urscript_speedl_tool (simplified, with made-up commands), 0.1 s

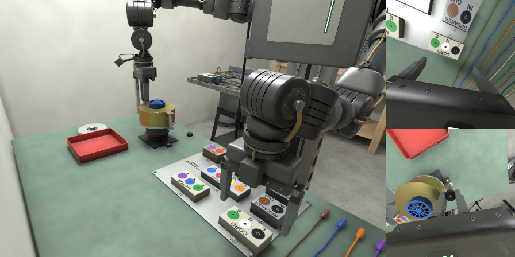R -177 246 854, 0 100 0, -47 0 88, 23. L 118 293 318, 0 100 0, 74 0 -67, 110. Base. Camera 1253, 1 40 92, 100 -3 0

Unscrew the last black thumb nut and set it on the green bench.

right: speedl(in_tool([0.000, 0.000, 0.000, 0.00, 0.01, -2.17]), a=5)
right: rq_move(253)
left: speedl(in_tool([0.000, 0.000, 0.000, 0.00, 0.00, 0.00]), a=5)
left: rq_move(0)
set_base([0.000, 0.000, 0.00])
